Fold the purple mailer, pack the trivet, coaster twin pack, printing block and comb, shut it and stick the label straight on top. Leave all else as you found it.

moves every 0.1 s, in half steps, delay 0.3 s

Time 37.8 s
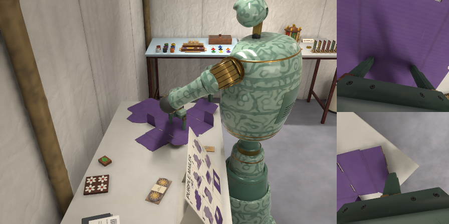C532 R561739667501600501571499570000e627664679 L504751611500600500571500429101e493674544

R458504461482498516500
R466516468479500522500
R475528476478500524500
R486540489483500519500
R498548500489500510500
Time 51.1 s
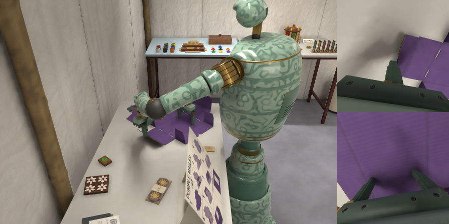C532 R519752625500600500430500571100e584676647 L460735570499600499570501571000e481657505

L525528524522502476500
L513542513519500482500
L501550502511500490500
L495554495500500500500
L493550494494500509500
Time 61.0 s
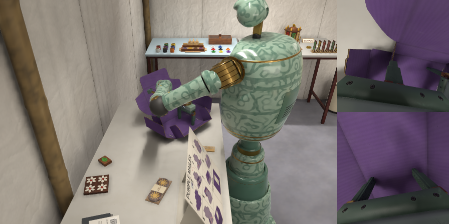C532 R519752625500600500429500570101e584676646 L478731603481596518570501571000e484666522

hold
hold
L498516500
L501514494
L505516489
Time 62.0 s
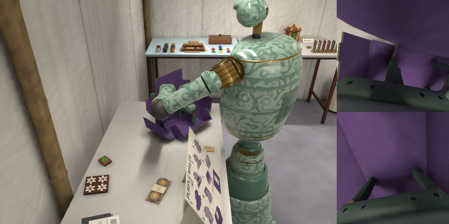C532 R519752625500600500429500570101e584676646 L480733600481596518570501571000e484667519

R507472497
R512428491500502500483
R518396486
R532398487498502500467 L498508500500500500500
R557416495 L498508500
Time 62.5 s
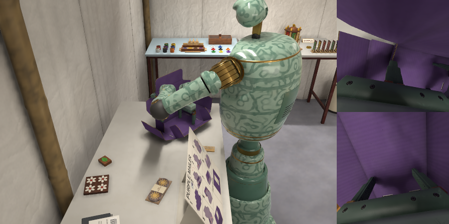C532 R520745624500600500429500570101e585674650 L481733599481597518570500571000e484667519

R582434501500502498471
R598454504
R601474505499500498500
R585510505499498498500
R562540506
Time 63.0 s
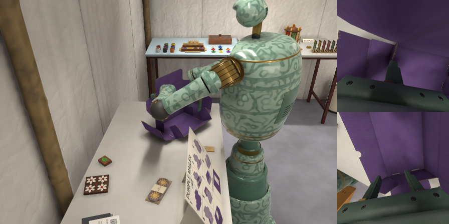C532 R536725622499600500429499571064e594667665 L481733599481596518571500571000e484667518

R523540516
R487520528
R468504532
R466498533
R466500533
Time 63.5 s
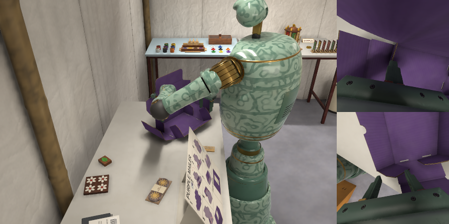C532 R547730627500600500429500570064e605670669 L481733599481596518571500571000e484667518

R466506533
R466512533
R468516532
R471520528
R474524525
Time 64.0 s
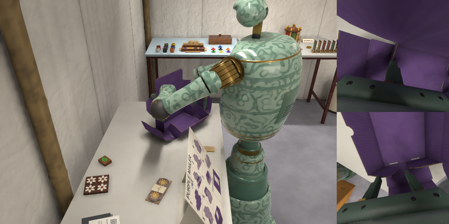C532 R539730634501600499429501570064e601668668 L481733599481596519571500571000e484667518

R479526520
R484524515
R492520506
hold
hold
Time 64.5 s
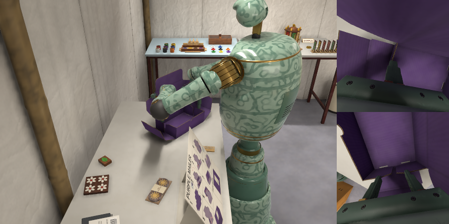C532 R532733640501600499429501570063e598668666 L481733599481596518571500571000e484667518

L491476488
R501514502 L482446469499500498510
L472436444500500498506
L467452422499500496513
R502514500500500500500 L456468416500500484500
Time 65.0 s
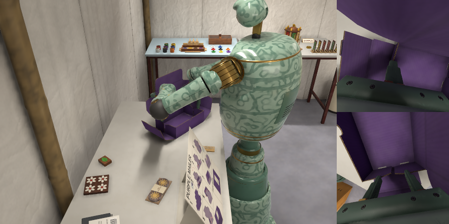C532 R532733640500600500428500570063e598668666 L479726595481596519571500571010e483664515

L445482419501502469516
L437494428502502455500
L433508433506504448507
L446536450516504448500
L466564470525502453513
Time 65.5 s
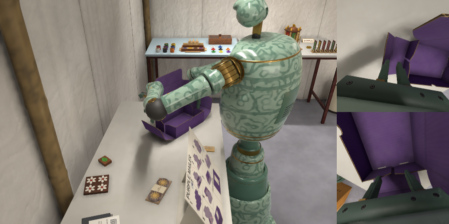C532 R532733640499600500428500570063e598668666 L466720574506598520569481570027e482652495

L491576494532502458500
L511574513533500465516
L532554532529500472500
L544528547523500479513
L553512553516500483500
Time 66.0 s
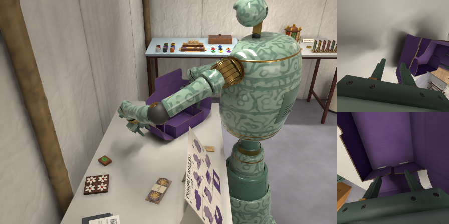C532 R532733640499600500428500570063e598668666 L462736570542580543555440557056e485661498

L555506556511500488505
L555502554506500493500
L553494553502500499496
L550486551494500507500
L548484548487500513492e486482507
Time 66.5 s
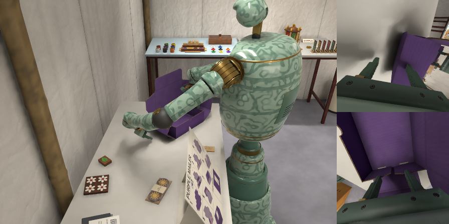C532 R532733640499600500428500570063e598668666 L474738582551568552548427549074e488669504

L545488545477502521500
L538498538471502528500
L530508532468500534500
L520516521466500533500
L513528515465500535500
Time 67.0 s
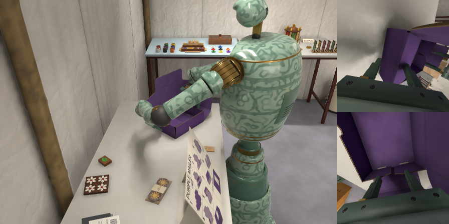C532 R532733640499600500428500570063e598668666 L487735595538584539559446560062e485666507

L506538510465500535495
L498548500465500535500
L488550491468500532483
L479538483476500525500
L480524481486500515490
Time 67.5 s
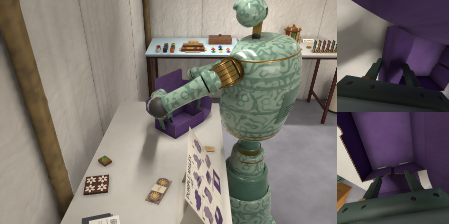C532 R532733640499600500428500570063e598669666 L489744597509599509569487571044e483665523

L483512484494500507469
L488506489498500501500
hold
L500502500498500500494
L500502500500500500494
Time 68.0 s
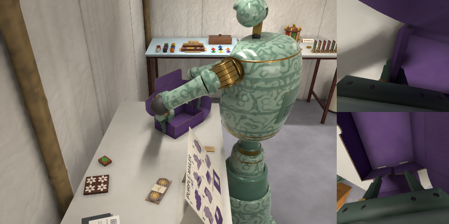C532 R531733640499600500428500570063e598668666 L486748594500600500570500572012e484666527

L501502502500500498495
hold
hold
hold
hold
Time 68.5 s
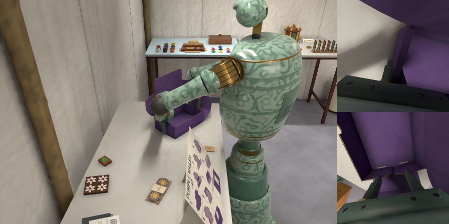C532 R531733640499600500428500570063e598668666 L485748594499600500570500572008e484666527

hold
R510476509
R521440517500500498492
R537420535500504500500
R553428547496512499471
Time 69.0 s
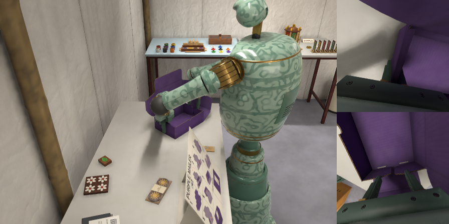C532 R532732640500600500428500570064e599668667 L485748594499600500570500572008e484666527

R552448549490536498500
R546470541486558499496e559482530
R535484533484570498500e557492521
R531494526484574498500
R525498524484572498500
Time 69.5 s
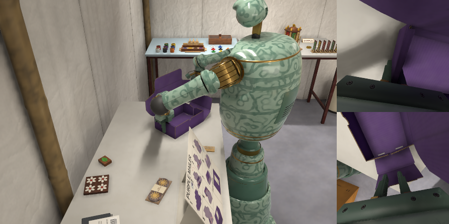C532 R543716651499600495447504584022e611658678 L485748594499600500570500572008e484666527

R524500522484572498500
R522500521484572500500
R522502521484570500505
R522504521482568500500
R522510521481564502500
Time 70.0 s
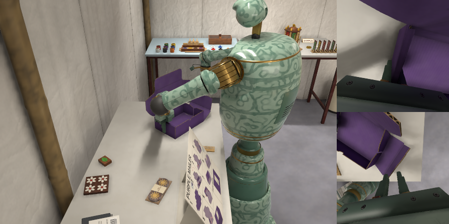C532 R550716658491598483511518598022e625657682 L485748594499600500570500572008e484666527

R520520521478560505500
R520536519473554508506
R513562513469536518500
R505584505467516525512
R487578487470506530500
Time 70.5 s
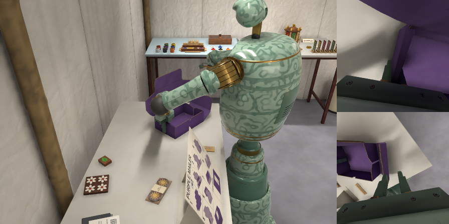C532 R556722664474592471562539568033e639658681 L486748594499600500570500572008e484666527

R468560468475502529511
R454538452480500524500
R447520447483498519505
R443506444489498514500
R444500442494500507500
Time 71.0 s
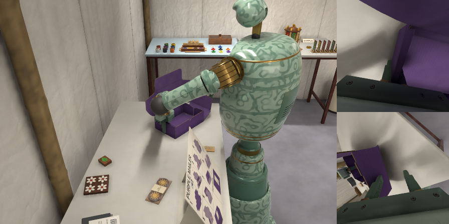C532 R551737658454576453553566553056e643671674 L486748594499600500570500572008e484666527

R446492442502500500500
R449486445508500492500
R453488448517498481500
R457494453525498473500
R467506464532498466500
